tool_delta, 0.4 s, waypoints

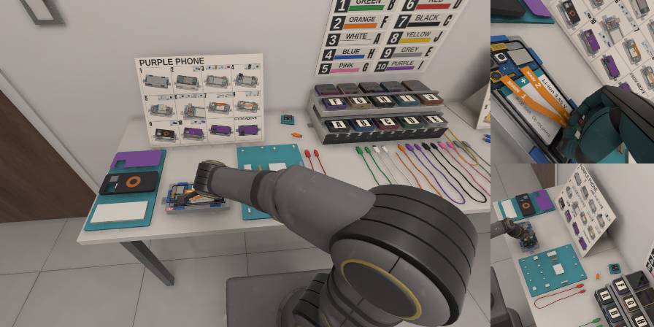R -82 527 363, 6 100 -1, -15 2 99, 0, tips 14 30 90, 16 45 92, 6 36 59. Base. Head -5 48. Camera 555, 0 74 67, 100 0 0

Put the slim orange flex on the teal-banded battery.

R500501495t500501500i500499499m500500500 B500500500 E499500
